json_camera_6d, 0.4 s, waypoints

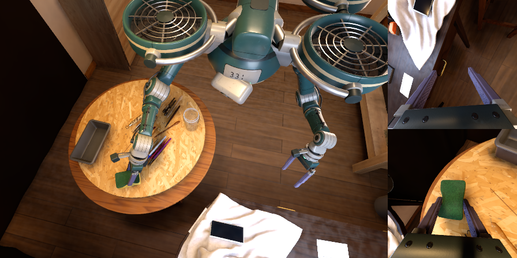R -267 197 847, -41 64 65, -27 -76 59, 52. L 424 206 894, -24 73 64, -28 -68 67, 80. Camera 882, 0 -43 -90
{"right": {"position": [-0.267, 0.197, 0.847], "rotation": [-0.875, -0.068, -0.480, -0.265, -0.761, 0.591], "gripper": 0.052}, "left": {"position": [0.424, 0.206, 0.894], "rotation": [-0.930, 0.018, -0.366, -0.279, -0.684, 0.674], "gripper": 0.080}}

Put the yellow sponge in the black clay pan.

{"right": {"position": [-0.267, 0.203, 0.850], "rotation": [-0.874, -0.069, -0.481, -0.266, -0.761, 0.592], "gripper": 0.050}, "left": {"position": [0.424, 0.206, 0.894], "rotation": [-0.930, 0.018, -0.366, -0.279, -0.684, 0.674], "gripper": 0.080}}
